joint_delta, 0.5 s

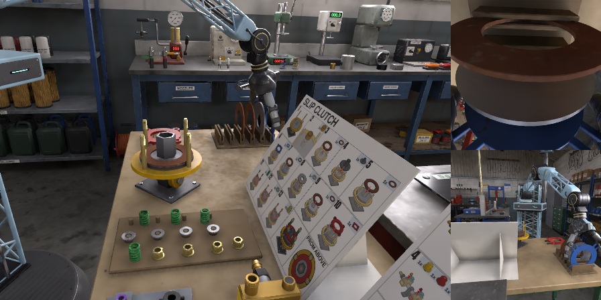R joints -31 67 13 56 -17 41 -71, 838 577 941, 23 18 -96, -45 89 6, 152, tips 0 -90 176, 30 123 158, 0 88 178, -30 125 157. Torso joints 622. Base. Camera 991 -570 1308, -24 88 -41, 96 28 4

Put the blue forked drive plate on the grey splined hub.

R499509499499498491501500t500500499i500502498r500500500
